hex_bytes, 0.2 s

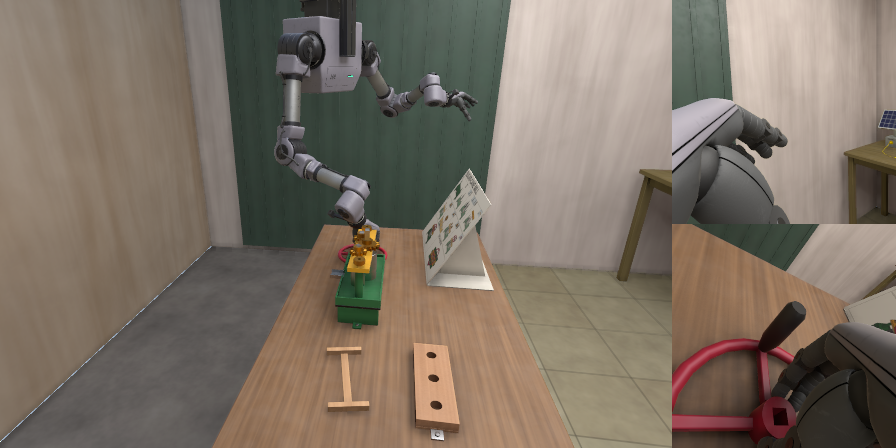R 93 602 1306, 0 100 0, 62 0 79, 30, tips 15 24 124, 23 70 125, 5 69 125, -11 40 66, -27 38 59. L 604 179 1861, 76 65 5, -37 50 -78, 96, tips 15 12 123, 26 -105 124, 5 -106 125, -16 -106 122, -40 -102 103. Base. Camera 1429, 0 36 93, 100 0 0

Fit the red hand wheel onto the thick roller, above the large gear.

8017FC804800800800B4F8007CA8007FD7E38008007DC800800800800800800800800800800800800800000800800800800800800800800800800800800800800800800800800
